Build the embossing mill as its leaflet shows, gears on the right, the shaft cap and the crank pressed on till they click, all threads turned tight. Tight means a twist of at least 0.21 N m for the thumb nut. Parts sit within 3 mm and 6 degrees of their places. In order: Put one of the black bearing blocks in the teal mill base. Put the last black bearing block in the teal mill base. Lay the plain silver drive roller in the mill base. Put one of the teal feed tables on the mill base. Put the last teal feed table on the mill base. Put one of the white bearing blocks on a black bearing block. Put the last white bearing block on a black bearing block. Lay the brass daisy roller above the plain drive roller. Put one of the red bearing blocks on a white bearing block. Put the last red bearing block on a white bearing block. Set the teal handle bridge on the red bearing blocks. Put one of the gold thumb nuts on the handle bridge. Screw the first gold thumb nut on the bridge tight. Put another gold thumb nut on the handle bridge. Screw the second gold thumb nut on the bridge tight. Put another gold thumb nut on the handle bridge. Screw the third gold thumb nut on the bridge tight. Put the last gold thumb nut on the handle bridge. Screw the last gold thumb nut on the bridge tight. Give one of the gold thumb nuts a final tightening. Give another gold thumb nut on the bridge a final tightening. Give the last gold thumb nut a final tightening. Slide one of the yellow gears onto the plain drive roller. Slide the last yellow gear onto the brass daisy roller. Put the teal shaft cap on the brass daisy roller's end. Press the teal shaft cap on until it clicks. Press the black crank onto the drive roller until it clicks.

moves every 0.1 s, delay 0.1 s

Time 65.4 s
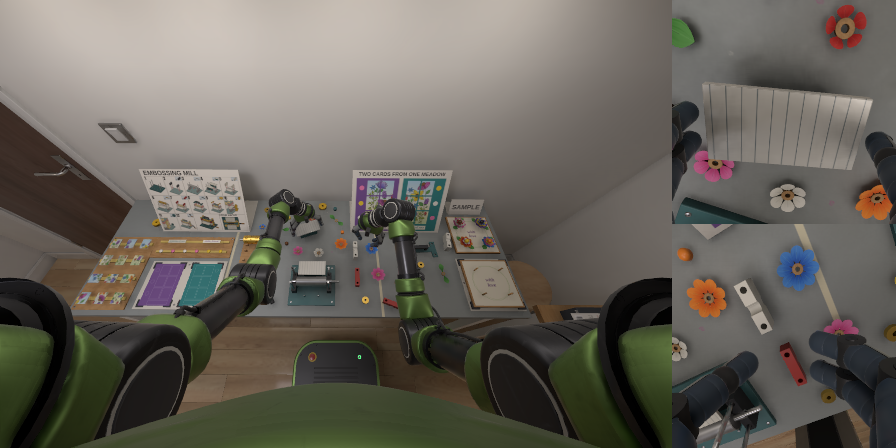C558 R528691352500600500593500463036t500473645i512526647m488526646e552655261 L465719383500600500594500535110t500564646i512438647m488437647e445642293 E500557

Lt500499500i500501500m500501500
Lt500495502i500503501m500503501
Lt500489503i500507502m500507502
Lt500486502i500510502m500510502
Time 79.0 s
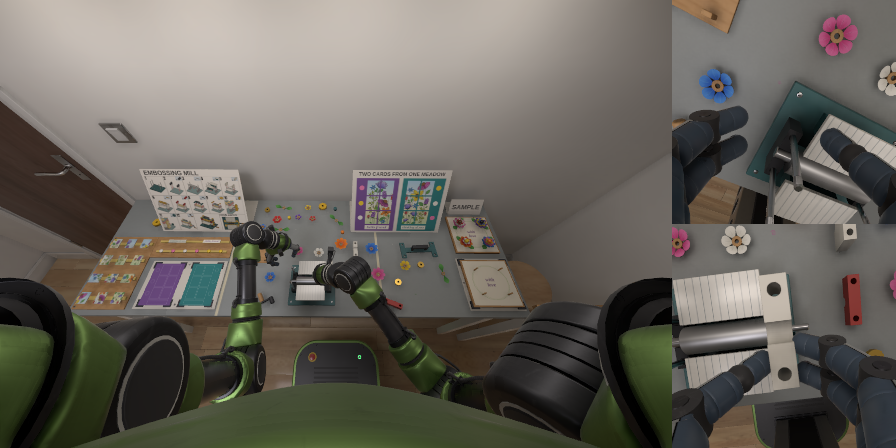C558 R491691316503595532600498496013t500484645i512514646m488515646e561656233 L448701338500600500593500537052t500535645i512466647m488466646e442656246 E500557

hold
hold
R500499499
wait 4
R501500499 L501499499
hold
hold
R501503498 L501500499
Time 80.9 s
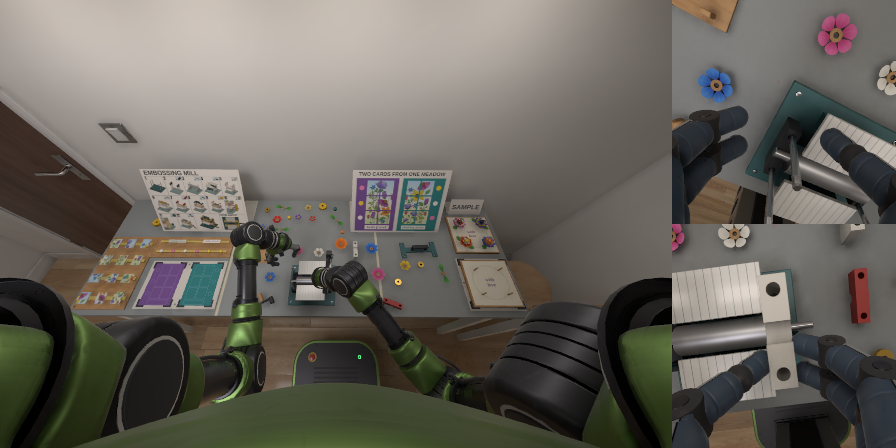C558 R491697316504595532600497496013t500484645i512513646m488514646e562656232 L449702338500600501593500537052t500535645i512466647m488466646e442656246 E500557

hold
hold
hold
R501500501497499501500
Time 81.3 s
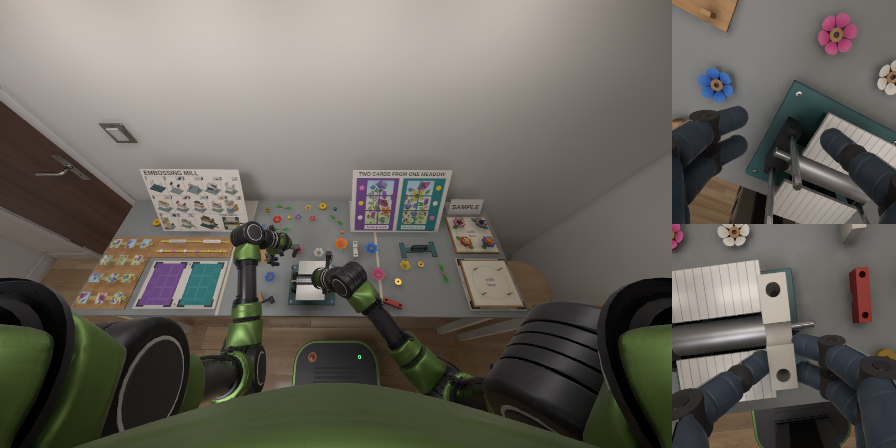C557 R491697316504595532600497495013t500484645i512513646m488514646e562656233 L449702338500600501593500537052t500535645i512466647m488466646e442656247 E500557

R501499502495499501500
R501500501495499501500
hold
hold
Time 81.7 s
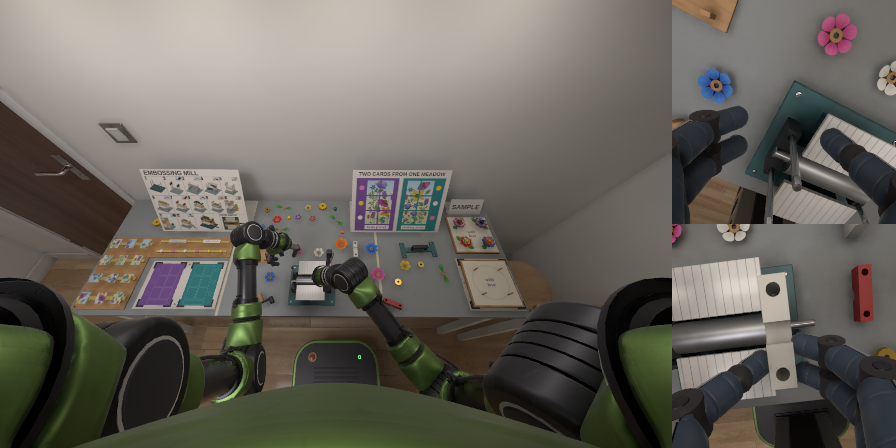C558 R491697316503596528600498497013t500484645i512513646m488514646e561656233 L449702338500600500593500537052t500535645i512466647m488466646e442656246 E500557

R501499499
hold
R501499500
hold
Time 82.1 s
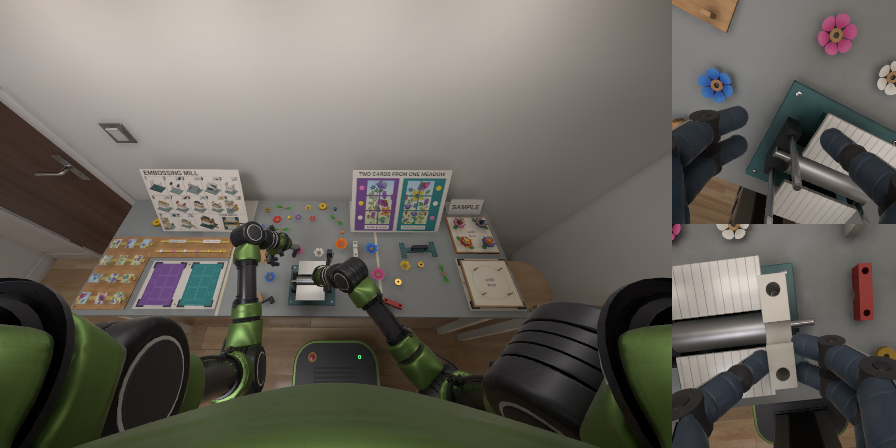C558 R491697316503596528600498497013t500483645i512513646m488514646e561656233 L449702338500600501593500537052t500535645i512466647m488466646e442656246 E500557

R500500501
R499500500
hold
R499499499500500500500
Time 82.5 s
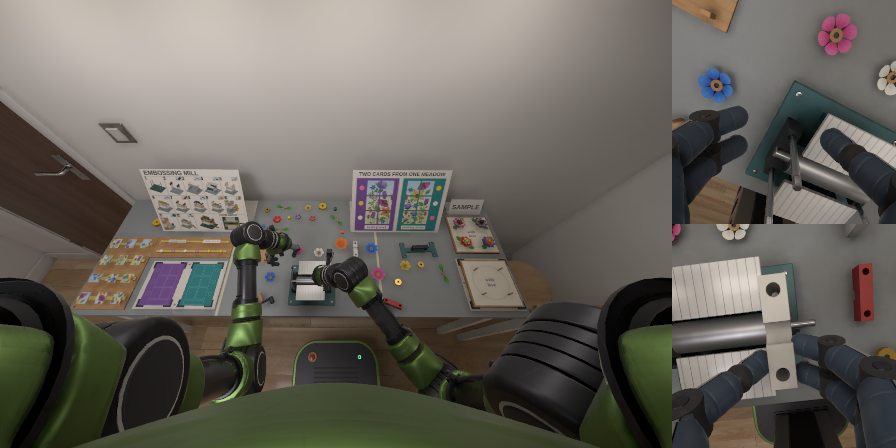C558 R491697317503596527600498497013t500484645i512513646m488514646e560656234 L449702338500600501593500537052t500535645i512466647m488466646e442656246 E500557

R500499498
hold
R501499497
R501500498
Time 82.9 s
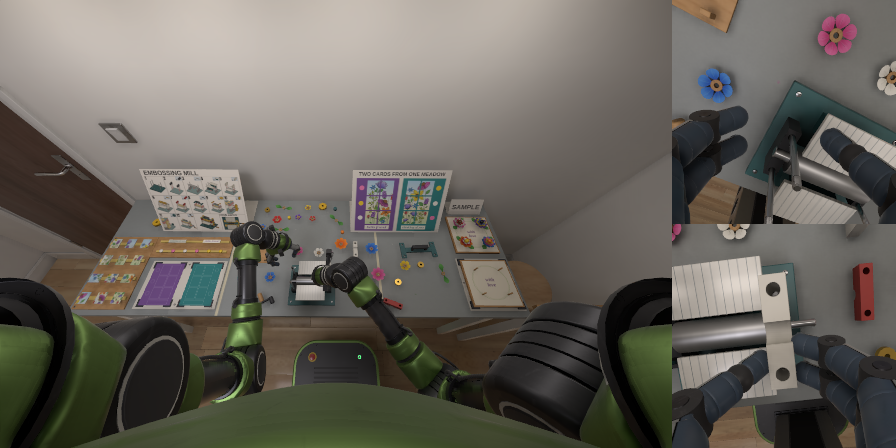C558 R491697316503596527600498497013t500483645i512513646m488514646e560656234 L449702338500600500593500537052t500535645i512466647m488466646e442656246 E500557

R501500499
hold
R500500500
hold
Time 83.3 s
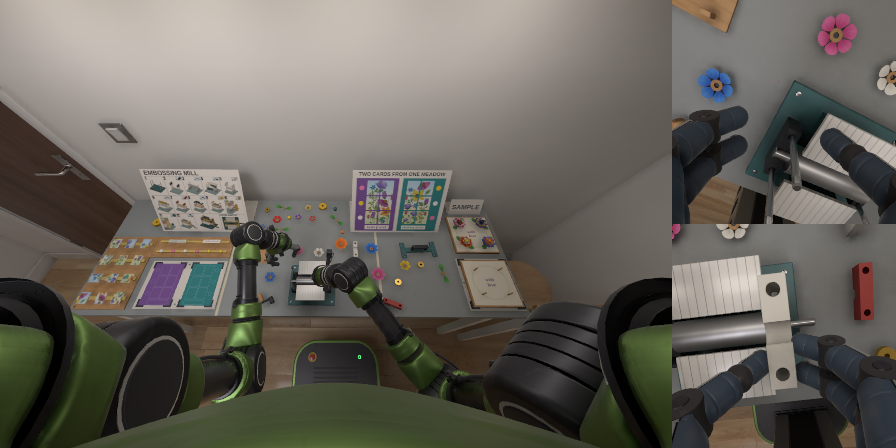C558 R491697316503596527600498497013t500483645i512513646m488514646e560656234 L449702338500600501593500537052t500535645i512466647m488466646e442656246 E500557

hold
hold
R501505498501500501500
R501511498502500501500
R501520497503500501500
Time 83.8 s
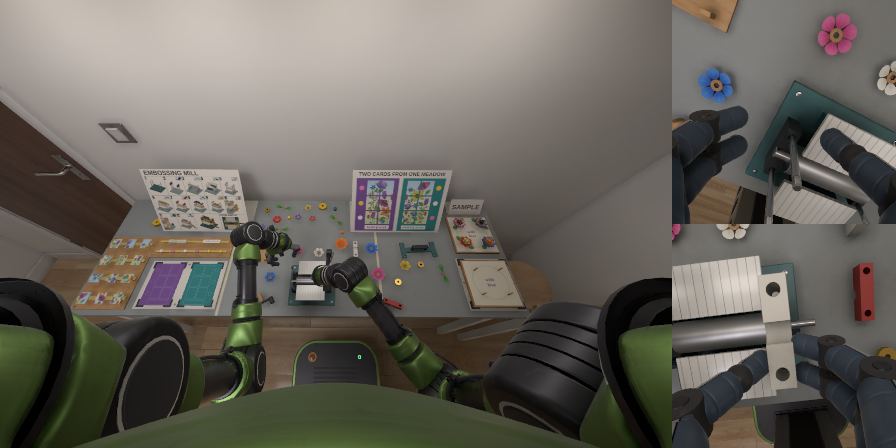C558 R491698316502596528600498497013t500483645i512513646m488514646e561656233 L449702338500600500593500537052t500535645i512466647m488466646e442656246 E500557

R501526498
R501530498
R501531498
R500526499
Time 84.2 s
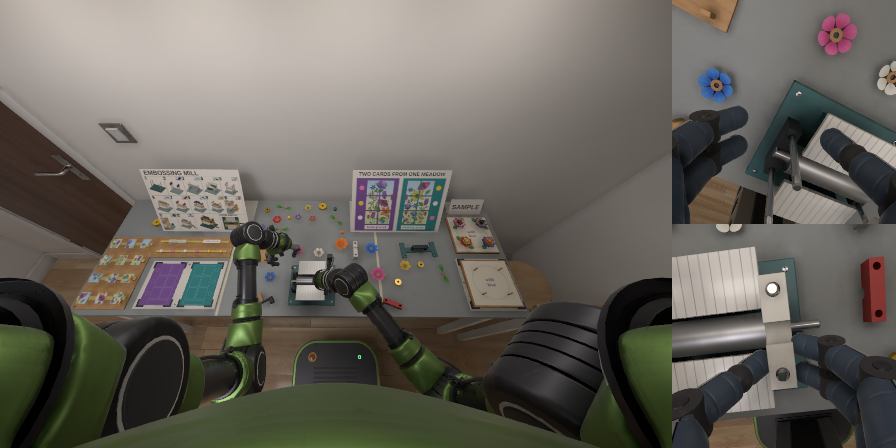C558 R491708316502595530600499497013t500483645i512513646m488514646e562655232 L449702338500600501593500537052t500535645i512466647m488466646e442656246 E500557

R500520499
R500511499
hold
hold
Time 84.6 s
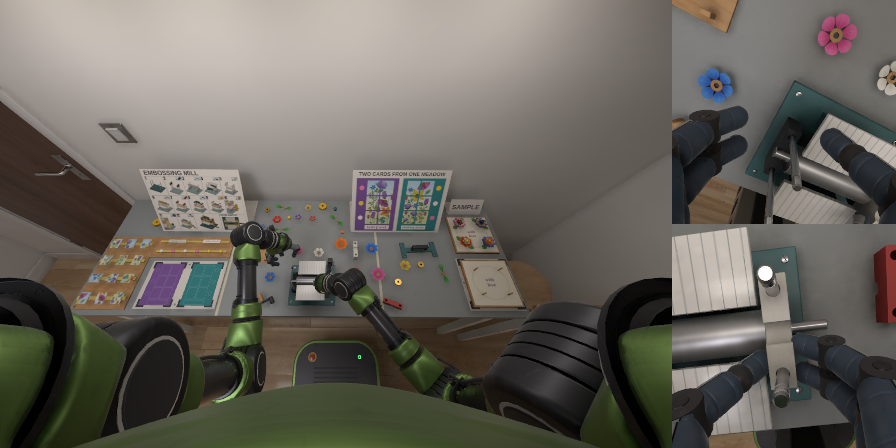C558 R491713316502595530600499497013t500484645i512513646m488514646e562655232 L449702338500600501593500537052t500535645i512466647m488466646e442656246 E500557

hold
L500499499
R501501499t500509497i500491497m500494497
Rt500502499i500498499m500498499
Rt500499500i500501500m500501500
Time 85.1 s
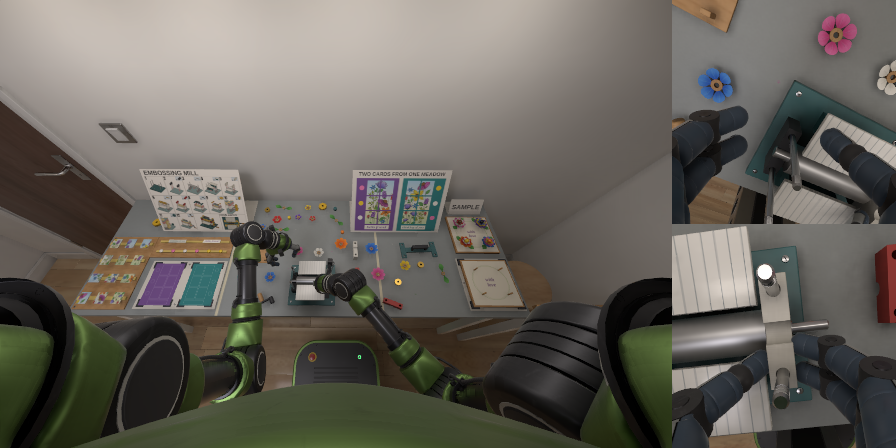C558 R491713316502595530600499497014t500483645i512514646m488514646e562655232 L449701338500600501593500537052t500535645i512466647m488466646e442656246 E500557

Rt500497500i500502500m500502500
Rt500496500i500503500m500503500
Rt500495500i500506500m500505500
Rt500494500m500505500
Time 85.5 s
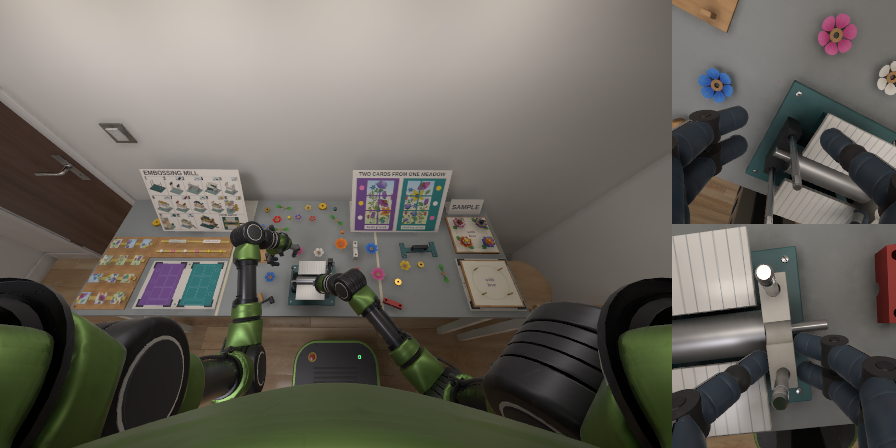C558 R491713316502595530600499497019t500481645i512517646m488517646e562655232 L448701338500600501593500537052t500535645i512466647m488466646e442656246 E500557

Rt500494501
R500499499t500495501 L498499500
R500493499t500496501i500501500 L493499505
R500484499t500496501i500501500 L483500512
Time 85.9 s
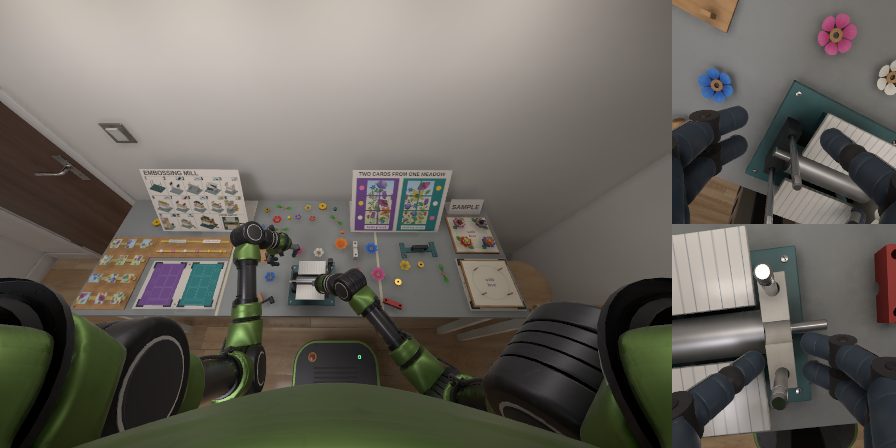C558 R491713316502595530600499497027t500476645i512521646m488521646e562655232 L448701338500600501593500537052t500535645i512466647m488466646e442656247 E500557

R500469500t500499500 L467500523
R502456503t500502500 L455499532
R507444513498500500500t500503500 L452499534
R515443525495500500500t500498500i500505500m500505500 L458499529
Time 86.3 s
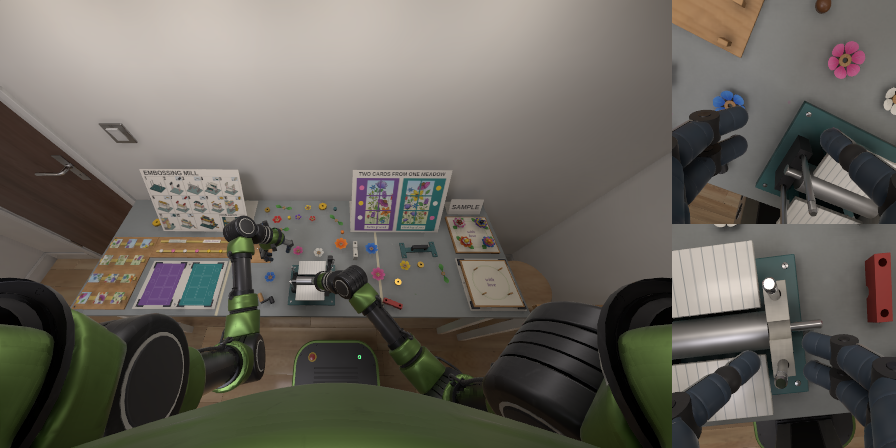C558 R492703317502595530600499497029t500475646i512521646m488521646e561656232 L438702346501600500593499537052t500535645i512466647m488466646e439655258 E500557

R526458543492500500500t500497500 L472499519
R534478557490500500500 L484499510
R541496567488500500500 L494499504
R544510571487499500500
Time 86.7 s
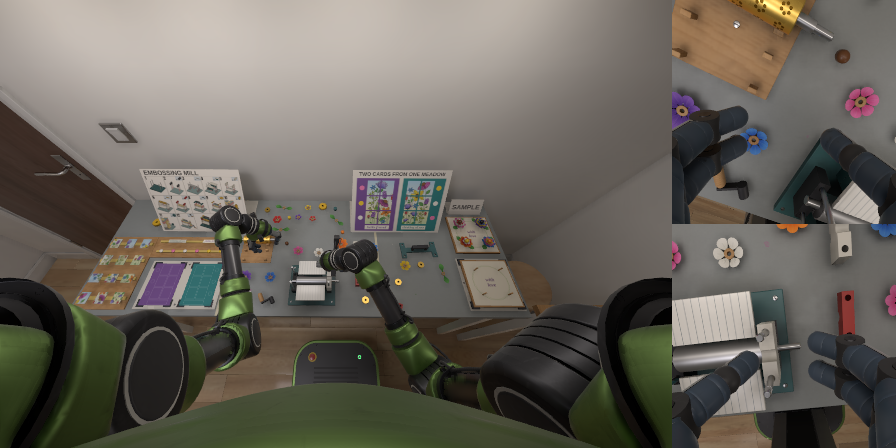C558 R500691330501598521600500497036t500473646i512526647m488526646e552656245 L429701353501600500593499537052t500535645i512466647m488466646e437654264 E500557

R545530573487499500500
R543547570487500500500
R538557561489500500500
R530554547492500501500
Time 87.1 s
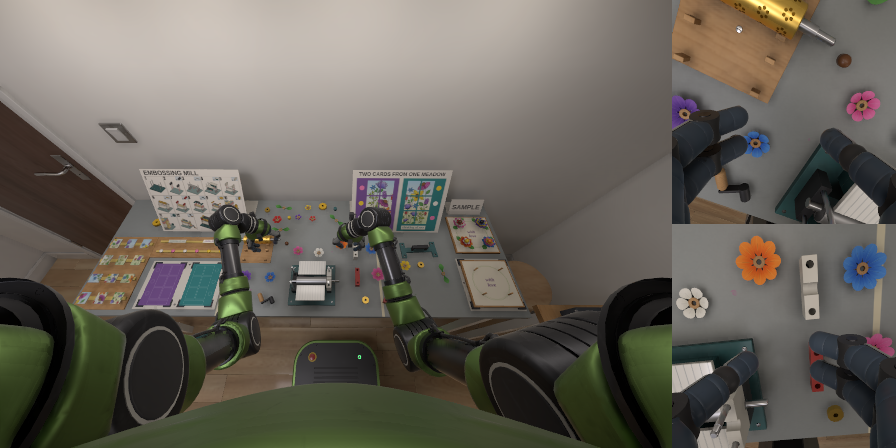C558 R514701354501600506600500498036t500473646i512526647m488526646e548653268 L428702353500600501593500537052t500535645i512466647m488466646e437654263 E500557

R519539529
R511522515498500500500
hold
hold
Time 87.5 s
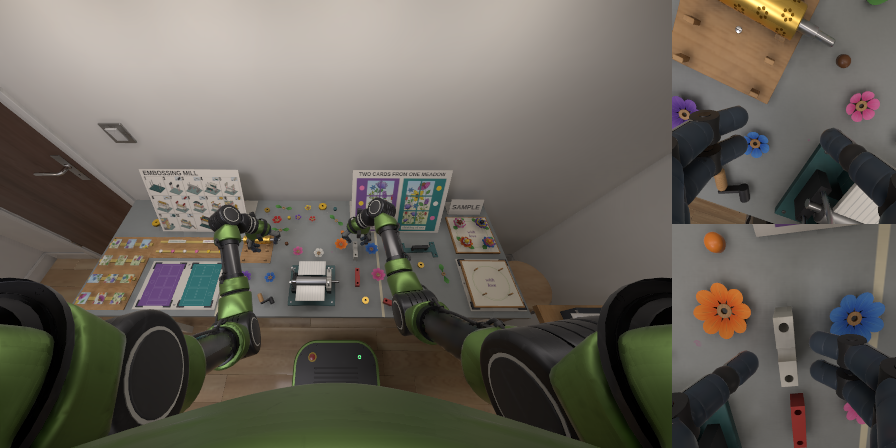C558 R520714363500600499600500498036t500473646i512526647m488526646e549649278 L428702352500600501593500537052t500535645i512466647m488466646e436654263 E500557

L500499499
hold
hold
R499503500
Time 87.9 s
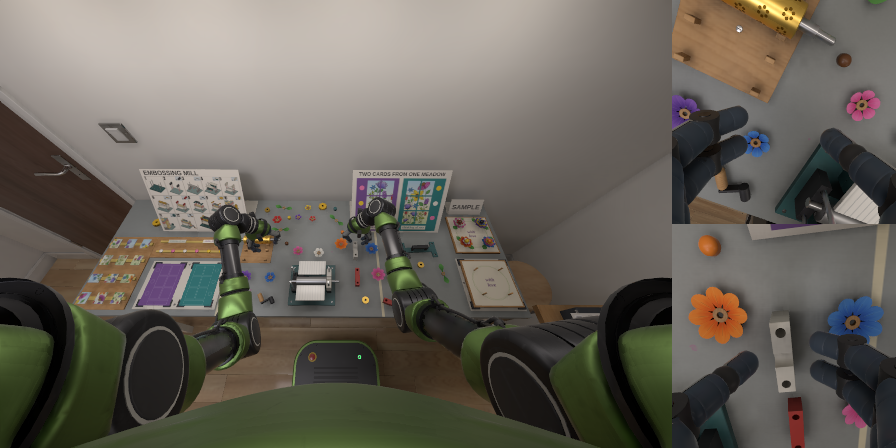C558 R521714364500600499600500498036t500473646i512526647m488526646e549649278 L428701353500600501593500537052t500535645i512466647m488466646e437654263 E500557

R498506500501500500500
R498513500
R499518499
R500522499
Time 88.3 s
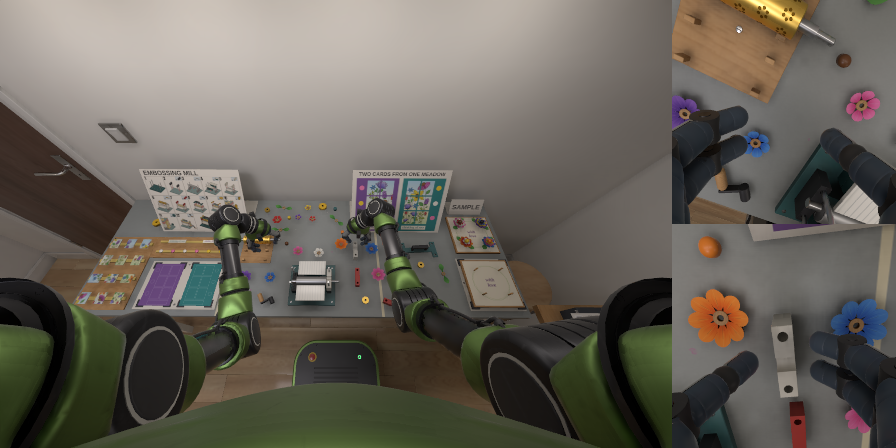C558 R520718364500600500600500498036t500473646i512526647m488526646e549649279 L428701353500600501593500537052t500535645i512466647m488466646e437654263 E500557

R500523499
R501519499
R501513499
hold
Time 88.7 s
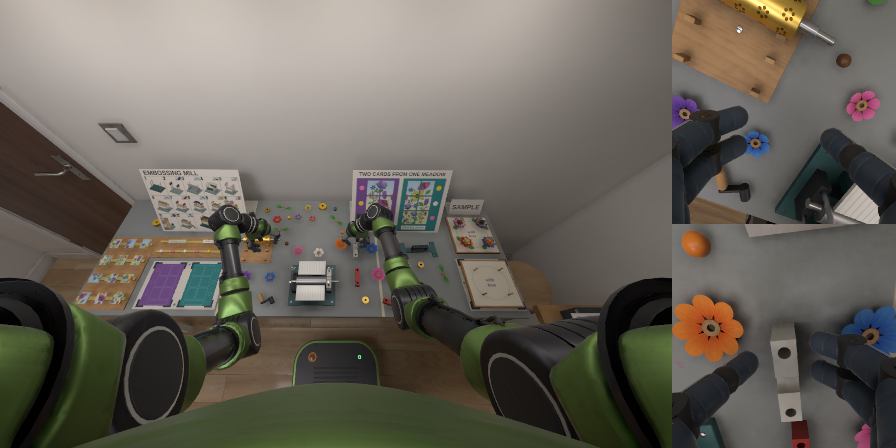C558 R520724364500600500600500498036t500473646i512526647m488526646e548648280 L428701353500600501593500537052t500535645i512466647m488466646e437654263 E500557

R500502499
hold
Rt500505500i500496500m500496500
Ri500495500
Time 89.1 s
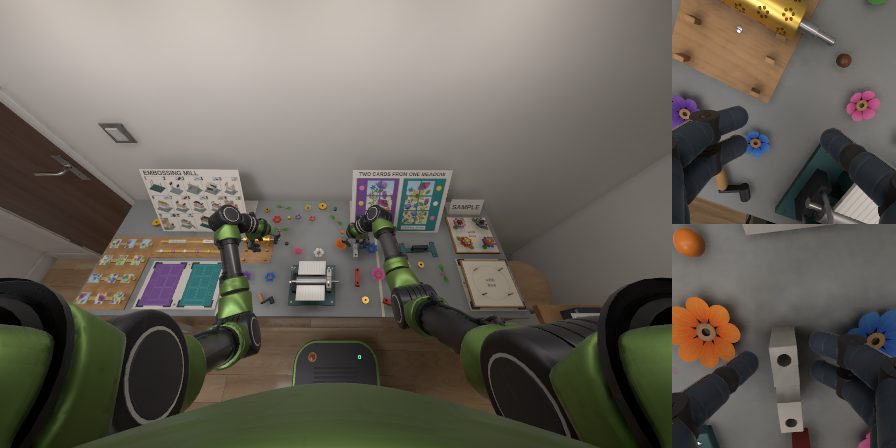C558 R520725364500600500600500498035t500473646i512526646m488526646e548648280 L428701353500600501593500537052t500535645i512466647m488466646e437654263 E500557

Rt500505500m500495500
Rt500505500i500495500m500495500
Rt500505500i500495500m500496500
Rt500505500i500495500m500496500
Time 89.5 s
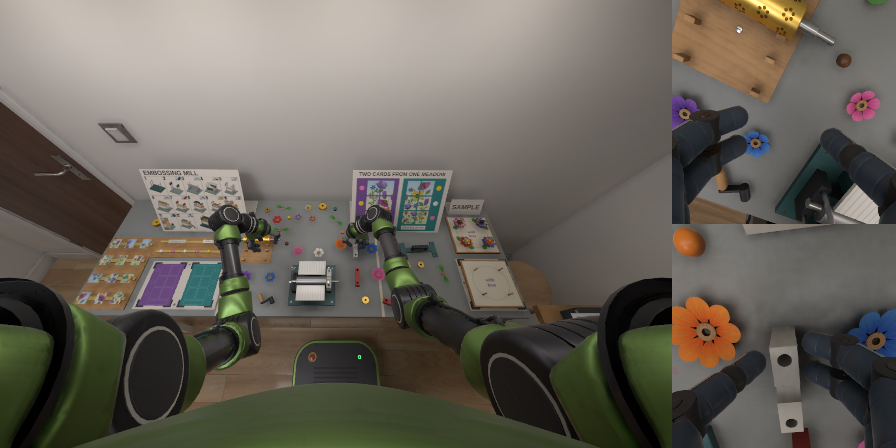C558 R520725364500600500600500498023t500480646i512520647m488520646e548648280 L428701353500600500593500537052t500535645i512466647m488466646e437654263 E500557

Rt500505500i500495500m500495500
Rt500505500i500495500
Rt500505500i500495500m500495500
Rt500503498i500498499m500498499
Rt500508496i500494497m500494497
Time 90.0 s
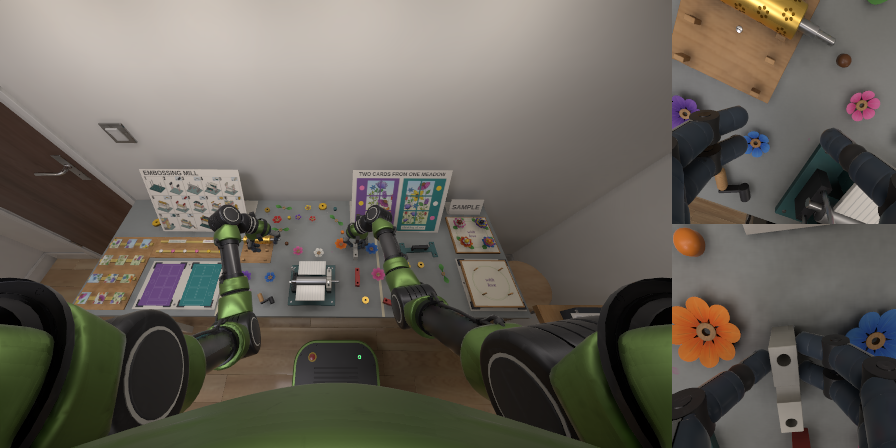C558 R520725364500600500600500498015t500484646i512516647m488516647e548648280 L428701353500600501593500537052t500535645i512466647m488466646e437654263 E500557

Rt500514494i500490496m500490496
Rt500515494i500489496m500489496
Ri500489496
Rm500489496
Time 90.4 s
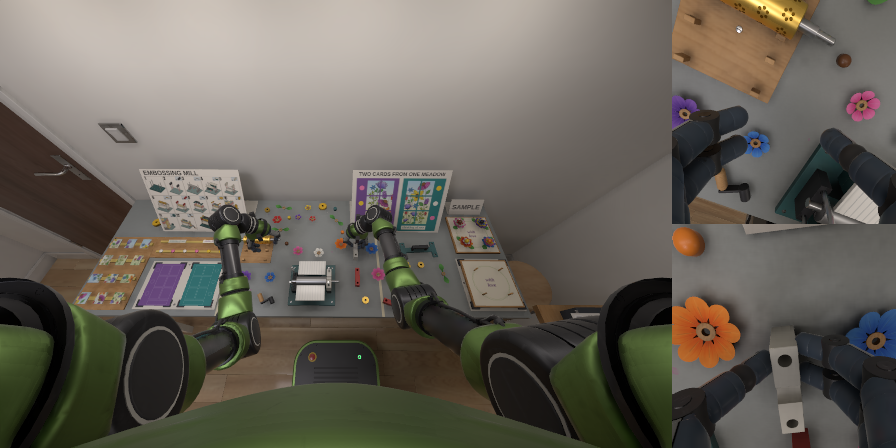C558 R520725364500600500600500498013t500486645i512516646m488516646e548648280 L428701353500600500593500537052t500535645i512466647m488466646e437654263 E500557

Ri500488496
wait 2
R500491499 L498499502500495500500
R497479497 L494499505500489500500
R487458491 L486500512500477500500
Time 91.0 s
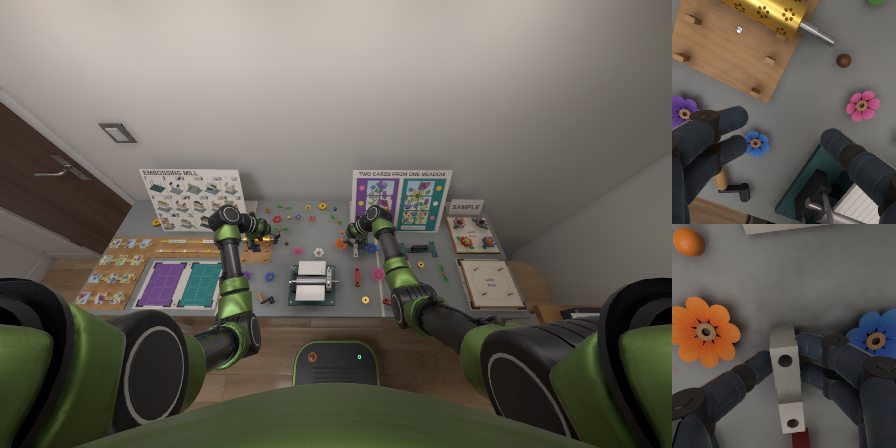C558 R520724364500600500600500498013t500486645i512515646m488516646e548649280 L428701353500600500592500539052t500535645i512466647m488466646e436654263 E500557

R474439484 L479502518500467500500
R457424474500500499500 L473507524500457500500
R442418466 L470514528500452500500
R433424459 L469521530501449500500
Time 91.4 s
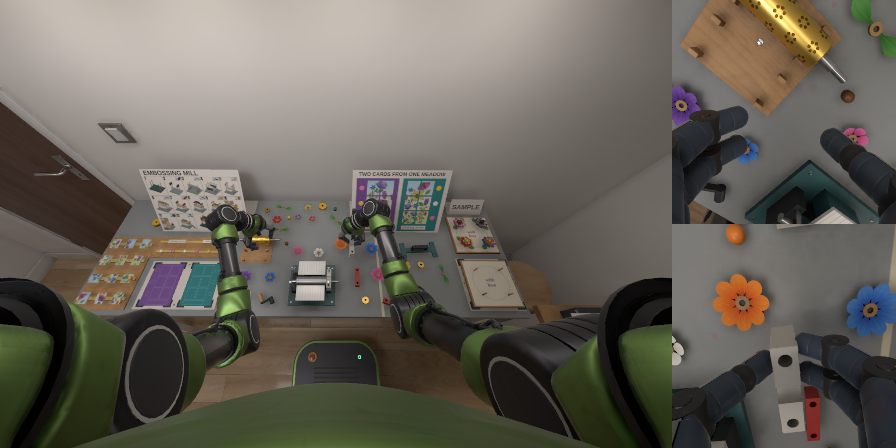C558 R508701358501600501600499498013t500486645i512515646m488516646e546651273 L420704361501600499566500575052t500535645i512466647m488466646e435653266 E500557

R428436456499500499500 L469526530501449500500
R427458456499500499500 L471526528501453501500
R426477456499500499500 L476524524501459501500
R426493456 L483517517501470501500
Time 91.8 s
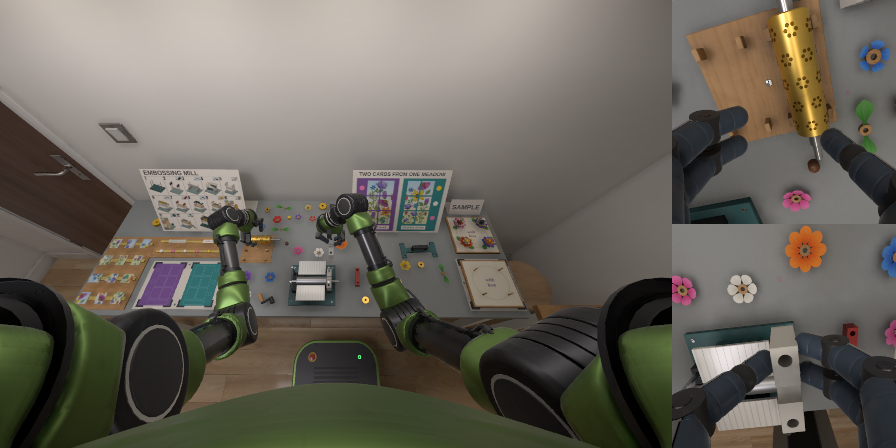C558 R487685346502600501600498498013t500486645i512515646m488516646e539651269 L411711369501600499523501597052t500535645i512466647m488466646e434652271 E500557

R428504457 L490511510502481501500
R435515460500500500500
R445523465 L499501501
R461520475500500500500 L501500499500499501500
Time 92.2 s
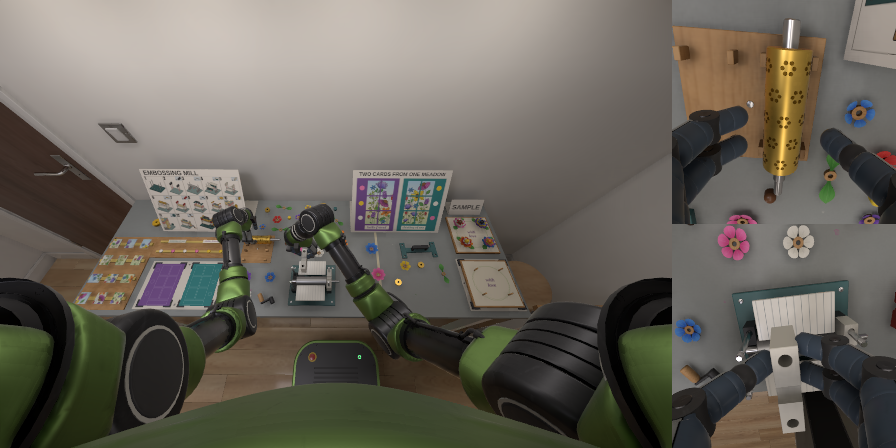C558 R464687332504600500600496498013t500486645i512515646m488516646e533651266 L407715373501600501501499600052t500535645i512466647m488466646e433651273 E500557

R477512485 L501499499
R490504493
hold
hold
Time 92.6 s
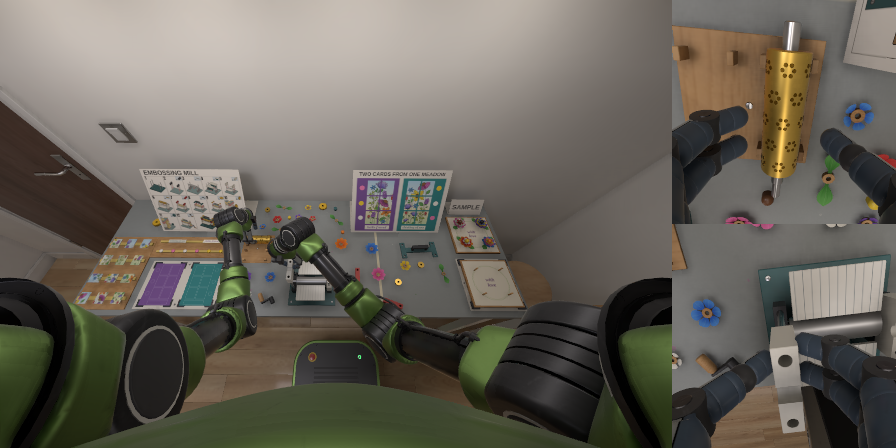C558 R456691328504600500600496498013t500486645i512515646m488516646e531651266 L407715373500600500501500600052t500535645i512466647m488466646e434651273 E500557

L501499499
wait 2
R501502499
R502505499499500499500
R502508498
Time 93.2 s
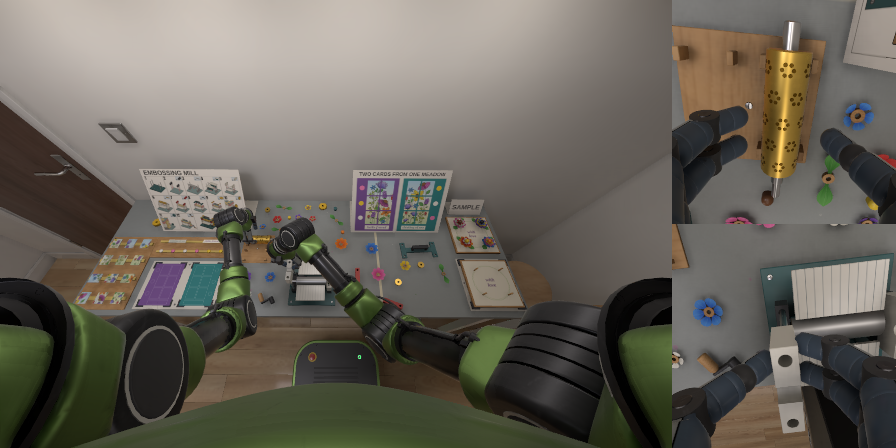C558 R456692327504600500600496498013t500486645i512515646m488516646e531651266 L407715373500600500501500600052t500535645i512466647m488466646e433651273 E500557

R502508498
R501509498
R501509499
R501508499
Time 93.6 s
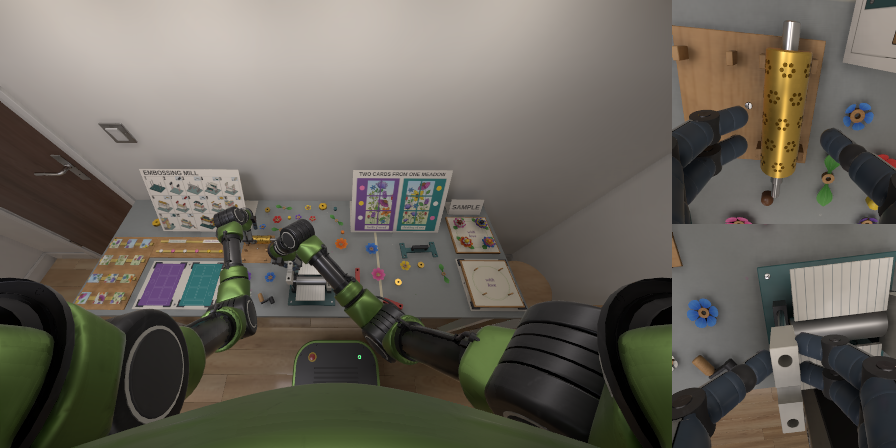C558 R456695327505600499600495498013t500486645i512515646m488516646e531651266 L407715373500600500501500600052t500535645i512466647m488466646e433651273 E500557

R501506499t500512495i500488495
R501504499
hold
hold
